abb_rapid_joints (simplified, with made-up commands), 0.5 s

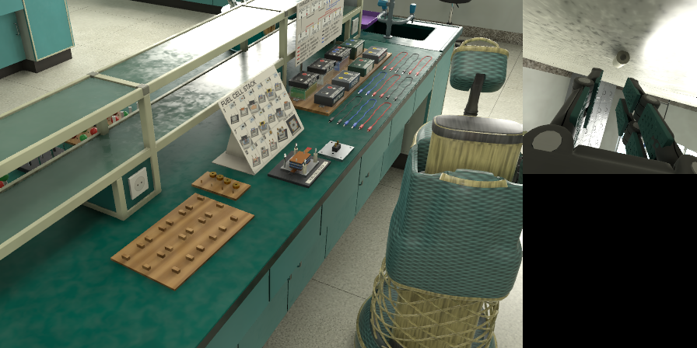R joints 53 4 32 41 35 75 155, 767 -273 54, 57 -74 -36, 79 61 0, 30. Torso joints 359. Base. Camera -1705 302 1934, 82 19 -53, 22 -98 0
MoveAbsJ [53.2,3.5,32.4,41.5,35.5,74.9,154.8], v10, fine, tool0;
g_MoveTo 29.9;
Set_torso [358.9];
Set_base [0.0,0.0,0.0];

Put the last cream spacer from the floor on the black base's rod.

MoveAbsJ [48.9,1.5,32.6,32.8,35.5,71.2,152.9], v80, fine, tool0;
